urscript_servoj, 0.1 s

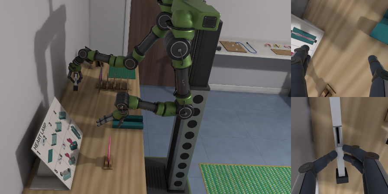R joints 14 26 70 17 -59 153, 679 -339 96, 0 0 -100, -99 -17 0, 10, tips 0 -13 143, 12 14 146, -12 14 145. L joints 1 -21 122 23 -105 20, 398 165 99, 56 -14 -82, -78 -43 -46, 126, tips 0 75 145, 12 -74 147, -12 -74 147. Torso joints 705. Base. Camera 345 1438 1098, -10 -85 -53, -99 5 10
servoj([0.2396, 0.4527, 1.2144, 0.2990, -1.0312, 2.6649]) # right
rq_move(235) # right
set_thumb([0.000, -0.013, 0.143]) # right
set_index([0.012, 0.014, 0.146]) # right
set_middle([-0.012, 0.014, 0.145]) # right
servoj([0.0239, -0.3595, 2.1336, 0.4069, -1.8382, 0.3539]) # left
rq_move(0) # left
set_thumb([0.000, 0.075, 0.145]) # left
set_index([0.012, -0.074, 0.147]) # left
set_middle([-0.012, -0.074, 0.147]) # left
set_torso([0.705])
set_base([0.000, 0.000, 0.0000])

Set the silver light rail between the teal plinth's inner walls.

servoj([0.2076, 0.3213, 1.4247, 0.3851, -1.1818, 2.5152]) # right
rq_move(255) # right
set_thumb([0.000, 0.010, 0.131]) # right
set_index([0.012, -0.006, 0.136]) # right
set_middle([-0.012, -0.006, 0.136]) # right
servoj([0.0245, -0.3608, 2.1346, 0.4069, -1.8379, 0.3531]) # left
